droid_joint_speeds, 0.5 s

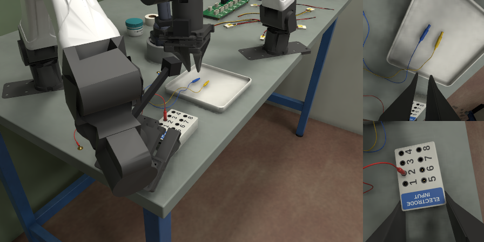R joints 13 38 90 69 61 56, 355 -116 870, -36 42 -84, 75 67 1, 60. L joints 65 18 95 63 98 30, 203 1 918, 16 -1 -99, 56 82 8, 18. Camera 792 -233 1245, -76 27 -60, 33 95 1

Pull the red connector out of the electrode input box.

[0.00, 0.00, 0.00, 0.00, 0.00, 0.00, 0.34, 0.15, -0.04, 0.00, -0.31, 0.43, 0.46, 0.77]
